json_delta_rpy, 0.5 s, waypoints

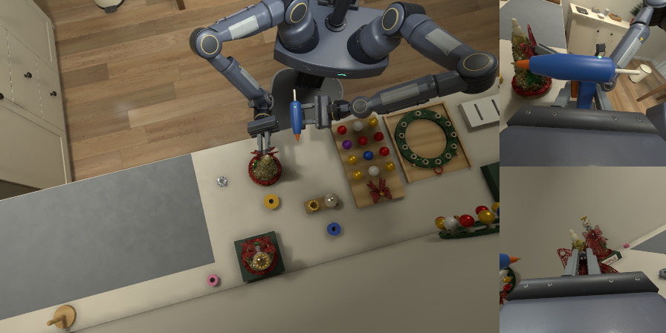R 568 -204 988, 94 17 28, 28 -88 -38, 14. L 433 -109 1014, 9 -89 -44, -96 -20 20, 41. Base. Camera 885 -197 2039, -23 -4 -97, -17 99 0

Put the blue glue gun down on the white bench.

{"right": {"position": {"x": 0.6, "y": -0.2, "z": 0.3}}, "left": {"position": {"x": 0.0, "y": 0.2, "z": 0.5}, "grip": 0.35}}
